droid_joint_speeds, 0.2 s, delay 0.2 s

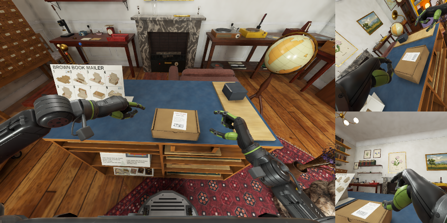R joints -33 43 8 139 -26 -1 100, 381 -193 1029, 64 68 -36, 62 -18 76, 39, tips 15 9 124, 15 84 126, 7 44 74, -10 40 66, -21 39 59. L joints 42 69 -34 138 70 -54 18, 396 153 1040, 24 -23 -94, -67 67 -34, 0, tips 33 -78 95, 29 -110 122, 5 -40 64, -10 -38 59, -22 -37 55. Torso joints 417. Base. Head 0 47. Camera 100 0 1391, 68 0 -73, 0 -100 0

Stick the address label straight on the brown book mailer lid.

done
